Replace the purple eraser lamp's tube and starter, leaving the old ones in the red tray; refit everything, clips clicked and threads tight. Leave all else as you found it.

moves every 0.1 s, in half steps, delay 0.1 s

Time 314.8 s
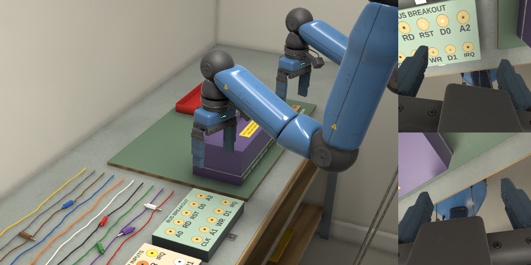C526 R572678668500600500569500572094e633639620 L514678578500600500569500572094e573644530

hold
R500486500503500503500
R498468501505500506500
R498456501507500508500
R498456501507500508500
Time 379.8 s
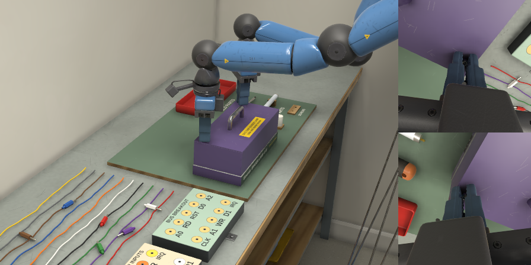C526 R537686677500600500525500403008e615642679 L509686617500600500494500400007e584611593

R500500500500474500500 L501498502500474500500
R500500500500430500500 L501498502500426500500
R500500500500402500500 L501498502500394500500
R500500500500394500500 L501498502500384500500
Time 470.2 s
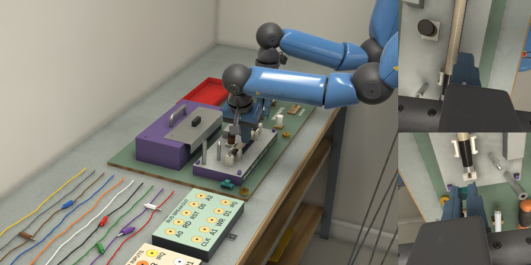C526 R553690669500600500409500540011e630645678 L536691629517591537591500459000e604631586

R533548553 L426476437482500507500
R527558540 L429476437482500507500
R518556524 L430476439481500509500
R509546511 L437478443482500507500
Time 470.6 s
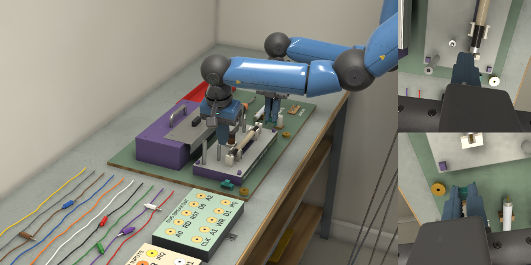C526 R560701679500600500409500540011e639646679 L520686615511596525591500459000e592622585

R503534503 L451482456487500506500
R500524500 L467486471491500505500
R499512498 L484492485
L496498495
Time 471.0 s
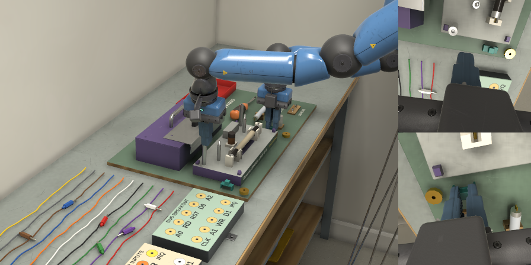C526 R561708680500600500409500540011e641646679 L510683606507598516591500459000e584614584

hold
hold
R500500500500500500515
hold
hold
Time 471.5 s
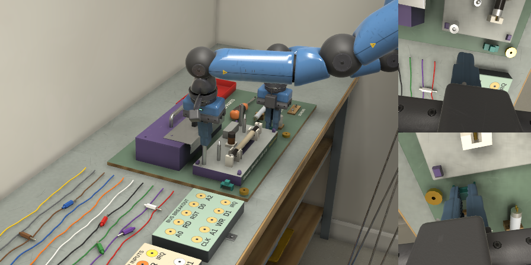C526 R561708680500600500409500540011e640646679 L510683606507598516591500459000e584614583

hold
R500496500
R500478500
R499458498
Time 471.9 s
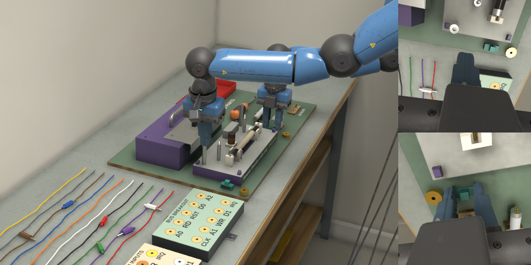C526 R560708680500600500409500540026e640646679 L510683606507598516591500459000e584614583

R495444488
R487436476
R473450457
R463472439
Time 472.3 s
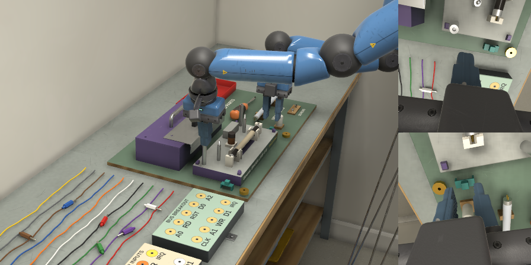C526 R559696677500600500408500540026e639646679 L510683606507598516591500459000e584614583

R459488432
R456494432
R456496432
R458496431
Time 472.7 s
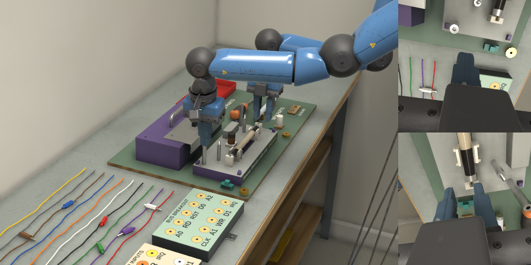C526 R550692663500600501408500540026e628645677 L510683606507598516591500459000e584614583

R463500437497502500500
R468504445
R480518467
R492532488
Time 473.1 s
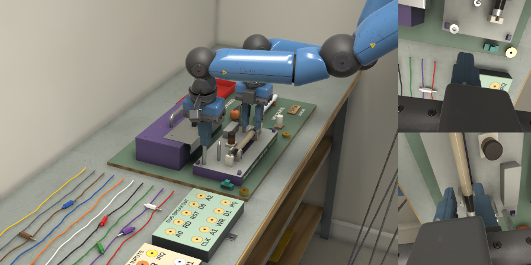C526 R542693649501600500409501541026e618642672 L510683606507598516591500459000e584614583

R500534497
R501528502
R501516502
hold
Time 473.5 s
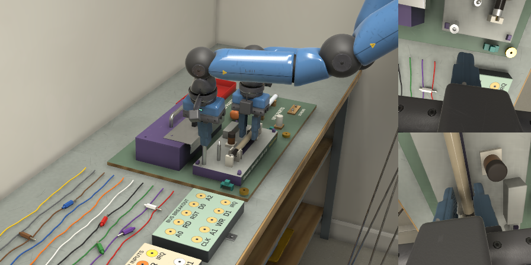C526 R540700647500600500409501541026e617642671 L510683606507598516591500459000e584614583

hold
R500500500500500500497
hold
hold
